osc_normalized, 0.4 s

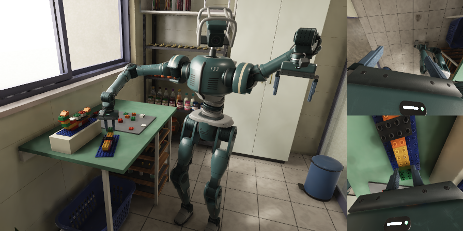R 437 -451 67, -1 0 -100, 63 -78 -1, 30. L 333 479 450, 0 0 -100, 0 -100 0, 110. Base. Camera 1275 559 679, -78 -51 -37, -56 83 4

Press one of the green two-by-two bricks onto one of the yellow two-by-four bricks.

[-0.003, 0.001, 0.006, 0.000, 0.000, 0.000, 0.64, 0.000, 0.000, 0.000, 0.000, 0.000, 0.000, -1.00, 0.000, 0.000, 0.000]
